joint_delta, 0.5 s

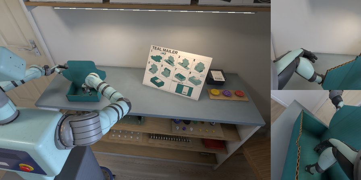R joints 55 27 -51 85 75 -69 18, 513 5 14, 0 1 -100, 53 85 1, 51, tips 13 7 104, 18 69 105, 4 73 105. L joints 45 55 -41 92 72 -33 79, 606 173 123, 18 -80 -57, -98 -22 0, 55, tips 13 -6 105, 18 -75 106, 3 -73 106. Torso joints 279. Base. Camera -208 -455 820, 70 10 -71, 13 -99 -1

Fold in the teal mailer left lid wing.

R493496497489493510488502t500500501i500503501m500500500 L504528464551675512322487t500492500i500505500m500509500 B500500500
